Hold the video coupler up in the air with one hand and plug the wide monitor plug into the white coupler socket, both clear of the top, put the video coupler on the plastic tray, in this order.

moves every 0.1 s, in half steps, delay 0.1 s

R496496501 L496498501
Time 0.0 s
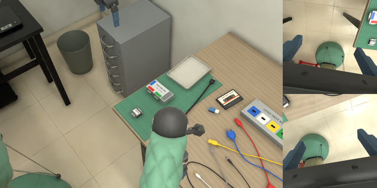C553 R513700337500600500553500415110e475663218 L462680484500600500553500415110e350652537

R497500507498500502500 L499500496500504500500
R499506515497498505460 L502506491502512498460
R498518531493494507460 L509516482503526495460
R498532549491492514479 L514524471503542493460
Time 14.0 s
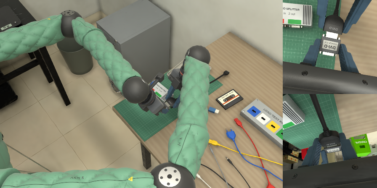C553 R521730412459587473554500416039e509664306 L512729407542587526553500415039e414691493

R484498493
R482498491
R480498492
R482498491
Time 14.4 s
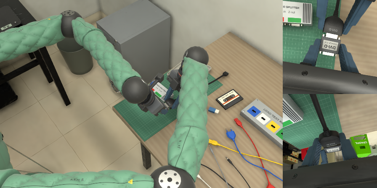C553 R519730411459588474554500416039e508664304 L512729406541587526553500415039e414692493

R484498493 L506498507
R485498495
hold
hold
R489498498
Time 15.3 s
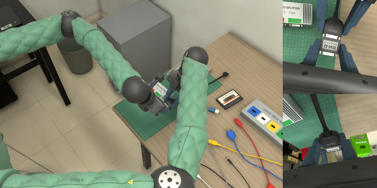C553 R519730411459587474554500416039e509664304 L512729406542587526553500415039e414692493

R503498505
R503496504
hold
hold
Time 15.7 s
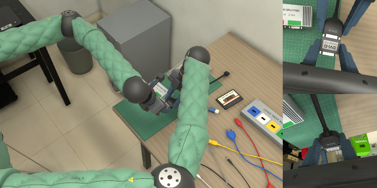C553 R520730412458586473554500416039e509665305 L513730407543586527553500415039e414691493

R498496500500500498529
R496496499
L496496499
hold
hold
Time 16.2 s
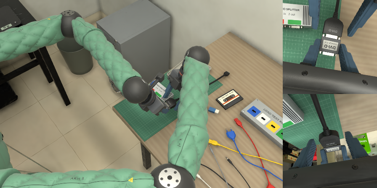C553 R520730412458587473554500416068e509665305 L513730407542587526553500415039e414692493

hold
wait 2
R503486504e500502520
R510474508e499494525
R520456508e499490527
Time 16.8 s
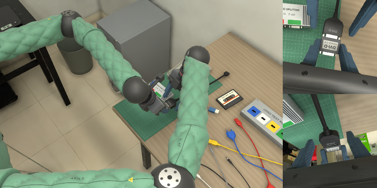C553 R521729412458587473554500416068e509664306 L513730407542587526553500415039e414691493

R531440500e499486525
R534434479e497472505 L499496506
R534438456e496458489 L503500516500504500500
R529444443e495458475 L513496534502508498500
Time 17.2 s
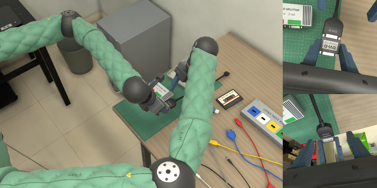C553 R527718411458587473554500416068e508658306 L513730407542587526553500415039e414692493

R522456438e495476466 L519500553502512498500
R513472452 L529502574502516498500
R509482472 L536502589501520496500
R502492489 L538504596499522496500e461504539
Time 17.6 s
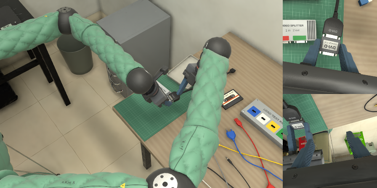C553 R532709399458587473554500416068e507650296 L518730418545586524545501411039e409691499

R498496498 L536504597499522496500e464504534
L538502594501522496500e467506529
R498496498 L537504592501520496500e476506521
L538504596501520496500
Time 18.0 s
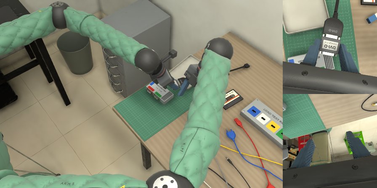C553 R533708397458587473554500416068e506650295 L527732439550585515530500404039e400691508

L535508591501522496500
L531518581501518496500
L523530565501514496500
R498496498 L514540540500508498500e497524496
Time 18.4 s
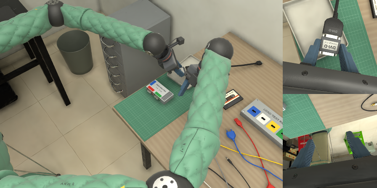C553 R533708397458587473554500416068e506650295 L536735459554584508515500401039e394692513

L506542521500504498500
L502536508
L496526501
L496514499
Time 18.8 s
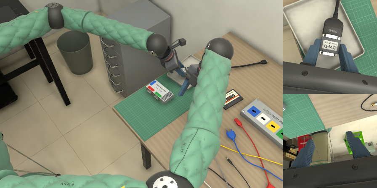C553 R533708397458587473554500416068e506650294 L539745465555583505510500401039e392697513

R496496501 L498508500
L498506500
hold
L498500500
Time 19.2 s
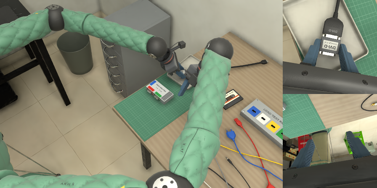C553 R533708397458587473554500416068e506650295 L539748465555583505510500401039e392698513

hold
hold
L496500501500500500519
hold
hold
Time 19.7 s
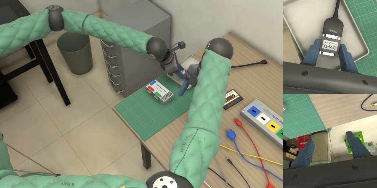C553 R533708397458587473554500416068e506650295 L539748465556583506510500401041e392699513

hold
hold
L498494498
L496492499
L492488500
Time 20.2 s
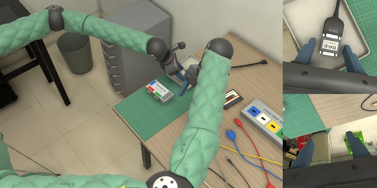C553 R533708397458587473554500416068e506650295 L539749465555583506510500401058e392699513

L485476499
L477460497
L473444497e494478509
L471430498e498470509
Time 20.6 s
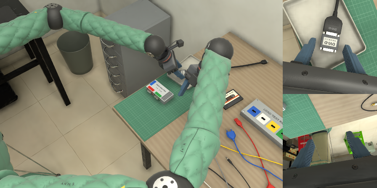C553 R533708397458587473554500416068e506650295 L536744465555583506510500401058e390697515

L473418497e496468509
L473412497e499468506
L477414499e501470504
L482436500e502476502
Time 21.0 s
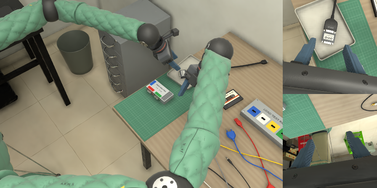C553 R533708397458587473554500416068e506650295 L530727464556583506510500401058e387688519

L487456498
L492476500
hold
L498496500
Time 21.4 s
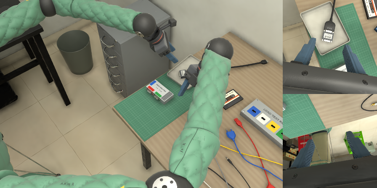C553 R533708397458587473554500416068e506650295 L528717464555583506510500401058e386683520

hold
hold
hold
hold
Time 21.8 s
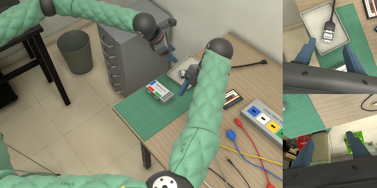C553 R533708397458587473554500416068e506650295 L528717464555583506510500401058e386683520

hold
hold
hold
hold
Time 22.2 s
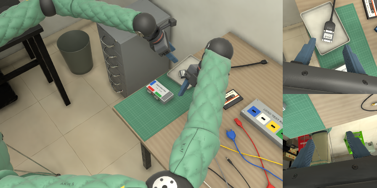C553 R533708397458587473554500416068e506650295 L528717464555583506510500401058e386683520

done
